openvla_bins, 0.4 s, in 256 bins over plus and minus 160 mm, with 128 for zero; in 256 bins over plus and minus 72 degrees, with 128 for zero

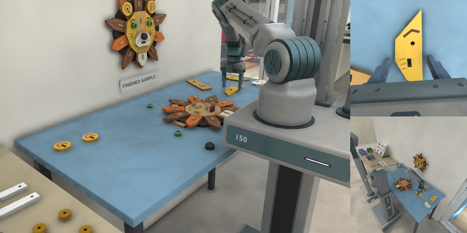R 278 -149 1504, 2 92 39, 81 22 -54, 74. Base. Camera 1302, -1 -92 -39

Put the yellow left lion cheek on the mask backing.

128 136 131 128 128 128 38 128 128 128
